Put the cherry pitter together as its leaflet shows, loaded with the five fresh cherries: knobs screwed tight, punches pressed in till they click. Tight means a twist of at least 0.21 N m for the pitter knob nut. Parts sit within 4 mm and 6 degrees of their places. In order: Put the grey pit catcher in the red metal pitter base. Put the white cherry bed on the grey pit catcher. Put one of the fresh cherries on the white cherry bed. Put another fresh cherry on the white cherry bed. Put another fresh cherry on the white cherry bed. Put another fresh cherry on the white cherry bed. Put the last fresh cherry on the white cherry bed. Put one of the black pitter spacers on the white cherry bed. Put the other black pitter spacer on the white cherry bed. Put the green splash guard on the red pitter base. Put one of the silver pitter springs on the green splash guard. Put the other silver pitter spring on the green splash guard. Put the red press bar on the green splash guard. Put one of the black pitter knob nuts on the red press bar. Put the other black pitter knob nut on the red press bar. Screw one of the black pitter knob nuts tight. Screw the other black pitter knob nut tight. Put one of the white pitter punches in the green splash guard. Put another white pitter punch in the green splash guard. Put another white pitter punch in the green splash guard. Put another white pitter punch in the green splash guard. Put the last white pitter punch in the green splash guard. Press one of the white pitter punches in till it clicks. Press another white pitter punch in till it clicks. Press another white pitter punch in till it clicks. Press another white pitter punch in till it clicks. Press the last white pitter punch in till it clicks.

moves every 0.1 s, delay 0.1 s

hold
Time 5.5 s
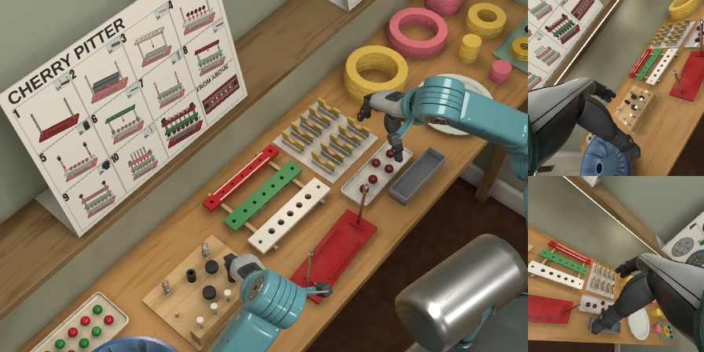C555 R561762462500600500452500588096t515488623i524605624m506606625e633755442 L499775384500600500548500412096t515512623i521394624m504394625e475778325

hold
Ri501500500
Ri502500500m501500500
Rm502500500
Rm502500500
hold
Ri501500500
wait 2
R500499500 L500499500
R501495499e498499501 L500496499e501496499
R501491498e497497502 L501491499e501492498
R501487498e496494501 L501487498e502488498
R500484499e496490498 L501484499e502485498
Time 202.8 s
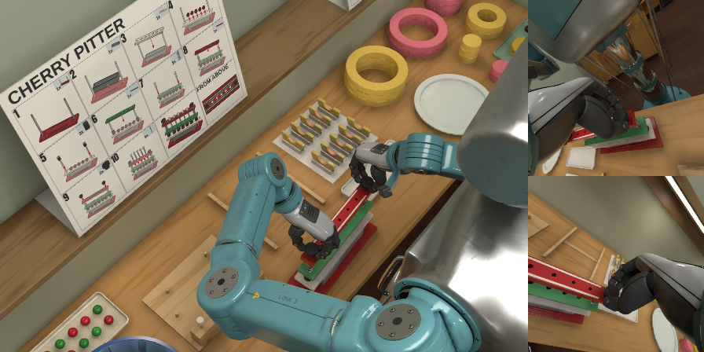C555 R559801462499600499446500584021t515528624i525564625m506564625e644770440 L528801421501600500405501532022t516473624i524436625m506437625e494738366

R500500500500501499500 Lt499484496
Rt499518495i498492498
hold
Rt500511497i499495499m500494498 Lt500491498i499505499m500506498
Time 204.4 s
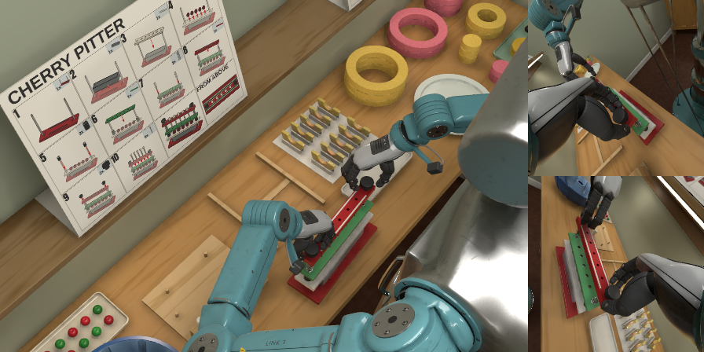C555 R559801461501600501401501488036t516521625i524572625m506572626e654749470 L528801421500600499429499429036t515479624i524428626m506427625e488744341

R500499502499446500500e472488521 L501500500501445500500
R500499501499444500500t500501500 L500499500501444501500
R499499499498443500500 L500499501501443501500
R499499499499443500500 L499499501501442501500
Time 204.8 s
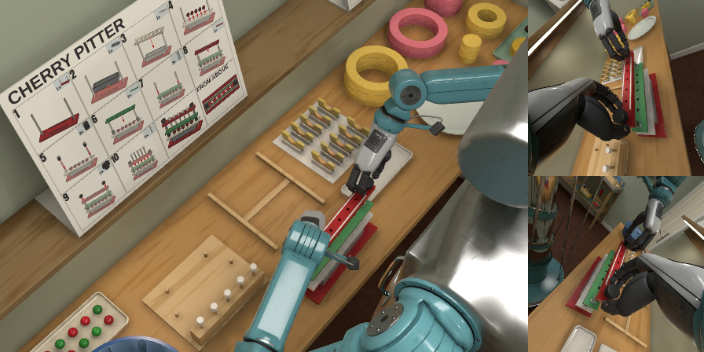C555 R559801462500600501438501422036t516521625i524572625m506572626e644743480 L528801421500600499501499400036t515479624i524428626m506428625e498756330

R499499499499443500500 L499500501500443501500
R499499500499443500500 L500500500500443501500
R499499500500444500500 L501500500499443501500
R500499500500448499500 L501500499499447501500e549511534
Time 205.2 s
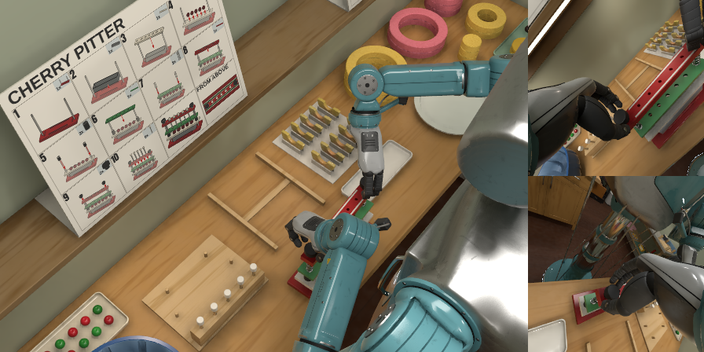C555 R559801462499600500514500401036t516521625i524572625m506572626e624744482 L528801422501600500574500433036t515479624i524428626m506428625e520769335

R500499500500460499500 L501500499499460501500
R499499500500474499500e479493500 L501500499499474501500
R499500500501487500500 L501500500499487501500
R500500500
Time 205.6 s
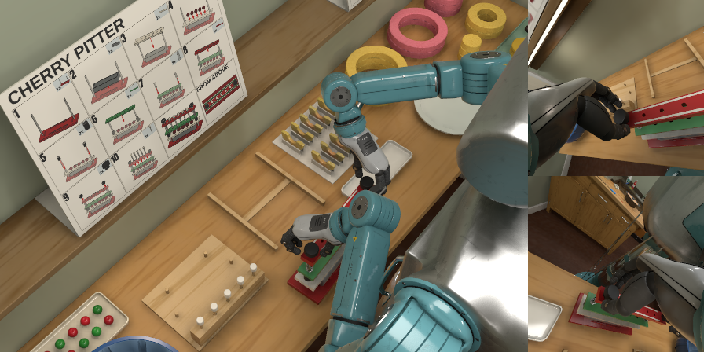C555 R559801462500600499560500420036t516521625i524572625m506572626e610742481 L528800421500600500598500478036t515479624i524428626m506428625e536772346

L501500500500500500500
hold
Rt499502500i500498500m500498500 Lt500499500i500502500
Rt499506500i500495500m500494500 Lt500495500i500505500m500504500
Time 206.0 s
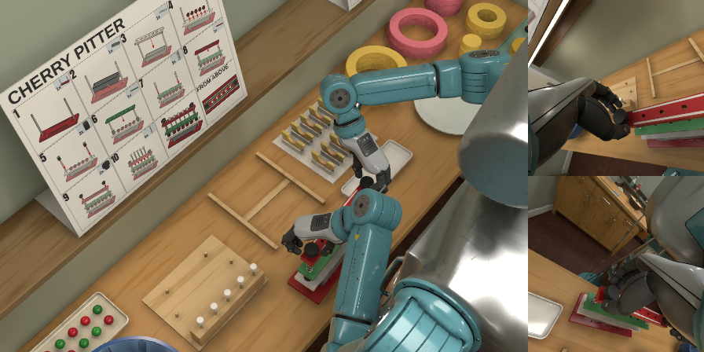C555 R559801462500600500562500421036t516521625i524572625m506572626e609741481 L528801421500600500598500479036t515479624i524428626m506428625e537772347

R500500500500501500500i500495500 L500500500500501500500i500505500
R500500500500502500500t500506500i500494500m500494500 L500500500500502500500t500496500i500506500m500504500
R500500499500502500500t500505500i500494500m500494500 L500501500500502500500t500496500i500506500m500504500
R500500499500504500500t500500499i500494500m500499499 L500501500500504500500t500501500i500506500m500504500
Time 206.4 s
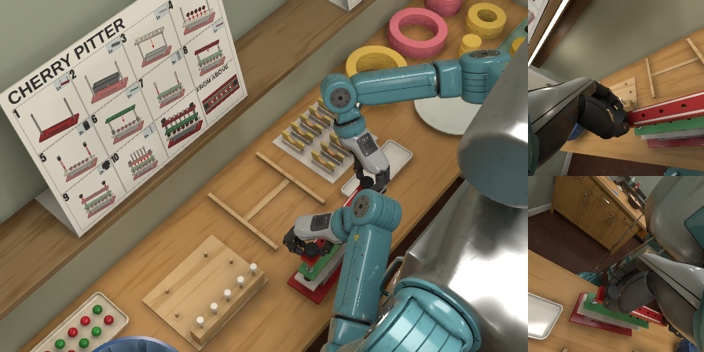C555 R559801462500600500560500420025t515526625i524566626m506567626e610741481 L528801421500600500597500477027t515475624i524434626m506432625e537772347

R500501500500506500500t500503499i500499500m500497499 L500500500500506500500i500501500m500504501
R500501500499513500500t501511497i499497498m500495497 L500500500500513500500m500504500
R500500500500521500500t502517496i498495498m500492497 L500501500500522500500t500499500i500502499m501500500
R500500500500534500500t502516496 L500501500500535500500t501492498i499507498m500502498e467495476
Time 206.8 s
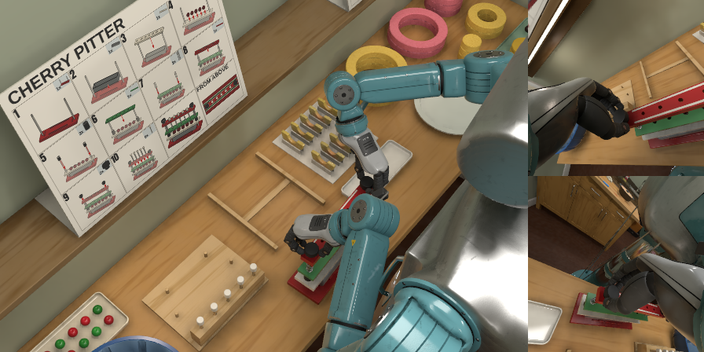C555 R559801462500600500548500412023t514527624i524564625m506565626e612742481 L528801421500600500593500464025t515476624i524435626m506436626e534772345

R500500500500546500500i499494498 L501500500500548500500t501486497i499509498m500504498
R500500500500552500500i499493498 L501500500500555500500t501486497i499509498m500506498
R500500500500554500500t502517496i499492498m499491497 L501500500500556499500t501485496i498510497m500506498
R500500500500555501500t502519495m499490497e550496499 L500500500500556499500t501484496i498511497m500507498e445470484
